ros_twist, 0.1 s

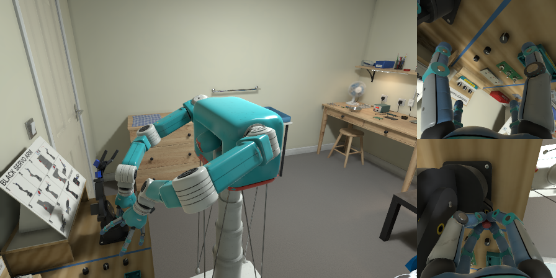R 495 -10 899, 13 -5 -99, -61 78 -12, 8, tips 0 -10 122, 9 0 123, 0 12 122, -12 0 122. L 517 144 934, 57 -6 -82, -82 10 -57, 126, tips 0 73 123, 73 0 123, 0 -73 123, -73 0 123. Base. Camera 504 897 1595, -37 -85 -38, -92 39 0

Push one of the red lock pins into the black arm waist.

right_twist: {linear: {x: 0.014, y: -0.003, z: -0.001}, angular: {x: 0.00, y: 0.00, z: 0.00}}
right_gripper: {position: 0.000}
right_thumb: {thumb_x: 0.000, thumb_y: 0.000, thumb_z: 0.000}
right_index: {index_x: 0.000, index_y: 0.000, index_z: 0.000}
right_middle: {middle_x: 0.000, middle_y: 0.000, middle_z: -0.010}
right_ring: {ring_x: 0.000, ring_y: 0.000, ring_z: 0.000}
left_twist: {linear: {x: 0.000, y: 0.000, z: 0.000}, angular: {x: 0.00, y: 0.00, z: 0.00}}
left_gripper: {position: 0.126}
left_thumb: {thumb_x: 0.000, thumb_y: 0.000, thumb_z: 0.000}
left_index: {index_x: 0.000, index_y: 0.000, index_z: 0.000}
left_middle: {middle_x: 0.000, middle_y: 0.000, middle_z: 0.000}
left_ring: {ring_x: 0.000, ring_y: 0.000, ring_z: 0.000}
cmd_vel: {linear: {x: 0.000, y: 0.000}, angular: {z: 0.00}}
